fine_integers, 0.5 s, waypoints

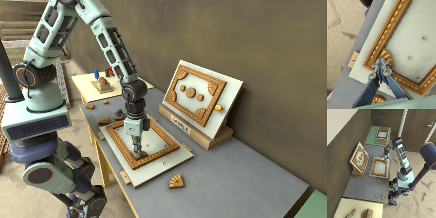R 298 -340 39, 0 0 -100, 71 71 0, 0. Base. Camera 69 -837 558, 50 71 -49, 83 -56 4
29756,-34031,3898,-11981,-29023,59,0,0,0,0

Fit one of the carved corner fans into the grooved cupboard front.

29810,-33729,2186,-11976,-29062,85,48,-3,39,3
